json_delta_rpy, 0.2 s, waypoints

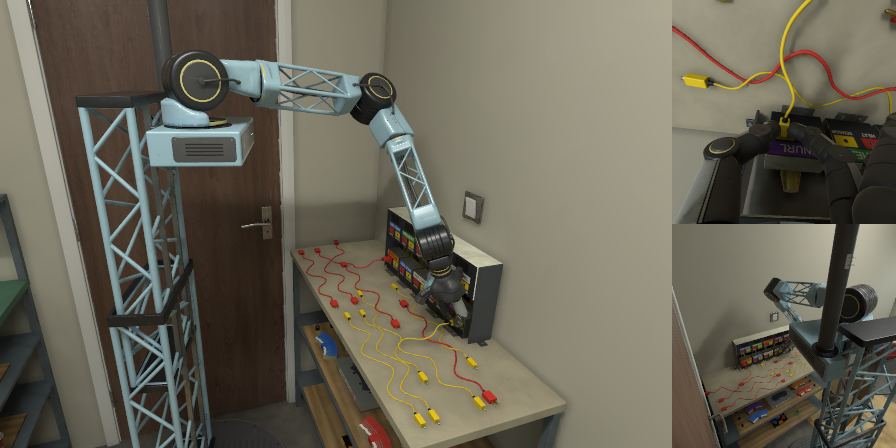R 754 -64 68, 35 12 -93, -33 94 0, 7, tips 0 -16 175, 30 126 155, 0 14 177, -30 124 158. Base. Camera 286 -1076 737, 10 94 -34, 99 -11 2

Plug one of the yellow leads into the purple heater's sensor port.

{"arm": {"position": {"x": 10.4, "y": 2.9, "z": -2.0}, "rotation": {"roll": -0.1, "pitch": -0.5, "yaw": -0.5}, "grip": 0.00, "thumb": {"thumb_x": 0.0, "thumb_y": 21.5, "thumb_z": -9.9}, "index": {"index_x": 0.0, "index_y": 0.0, "index_z": 0.1}, "middle": {"middle_x": 0.0, "middle_y": -30.7, "middle_z": -16.6}, "ring": {"ring_x": 0.0, "ring_y": 2.2, "ring_z": -2.0}}, "base": {"forward": 0.3, "left": 0.0, "turn_left": 0.0}}
